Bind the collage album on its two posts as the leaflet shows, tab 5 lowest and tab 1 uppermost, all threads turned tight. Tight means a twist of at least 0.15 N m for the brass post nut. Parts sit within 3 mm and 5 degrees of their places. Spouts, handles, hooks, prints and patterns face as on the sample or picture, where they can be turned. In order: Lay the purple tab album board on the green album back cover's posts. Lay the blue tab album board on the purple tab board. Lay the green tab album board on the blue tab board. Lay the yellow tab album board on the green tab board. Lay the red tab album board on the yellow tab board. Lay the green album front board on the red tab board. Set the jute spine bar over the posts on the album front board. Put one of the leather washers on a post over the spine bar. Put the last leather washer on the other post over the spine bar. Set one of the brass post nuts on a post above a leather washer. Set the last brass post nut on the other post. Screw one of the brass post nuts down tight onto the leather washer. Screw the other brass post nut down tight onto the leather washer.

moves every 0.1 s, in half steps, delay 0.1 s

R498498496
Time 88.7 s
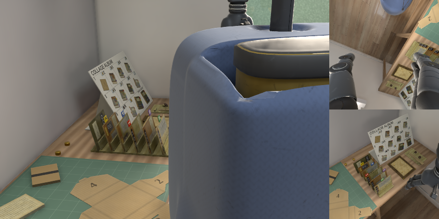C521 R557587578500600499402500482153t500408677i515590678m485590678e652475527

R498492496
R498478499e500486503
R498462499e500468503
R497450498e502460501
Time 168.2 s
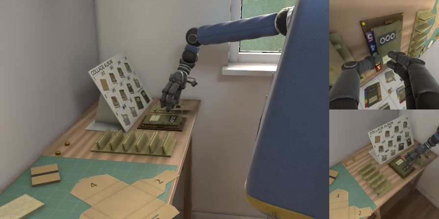C521 R497653658459577451469438428017t500479677i515518678m485518678e624557640

R504448511526504483500
R504460508520502488500
R501472506512502492500
R500486503507502495500
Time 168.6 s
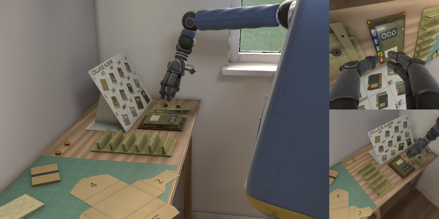C521 R498643661467589468461456419017t500479677i515518678m485519678e624551640

R501494498
R501496496
hold
Ri500501500
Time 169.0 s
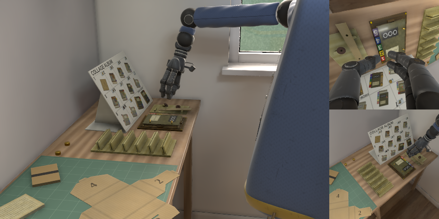C521 R498642662469590471459460418017t500479677i515518678m485519678e624550640

Rt500490503i500510503m500510503
Rt500472506i500533506m500532506
Rt500445504i500551504m500557504
Rt500439497i500560497m500560497
Rt500456494i500544494m500543494
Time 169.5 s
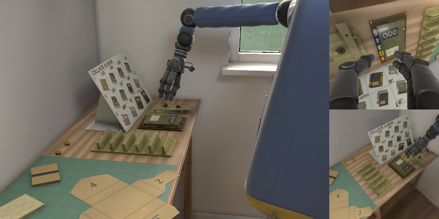C521 R498642662469590471459460418071t500453683i515546684m485546685e624550640

Rt500478494i500525494m500522494
Rt500492497m500509497
hold
Rt500503499i500497499m500497499
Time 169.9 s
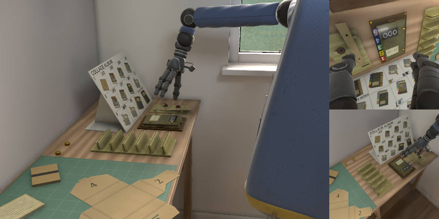C521 R498642662469590471459459418153t500410677i515589679m485589679e624550640

R500500500501498498500t500511500i500489500m500489500
R500502503502496497500t500512500i500489500m500489500
R500502503504496495500t500511500i500489500m500489500
R503502502504498495500t500508499i500489499m500489499
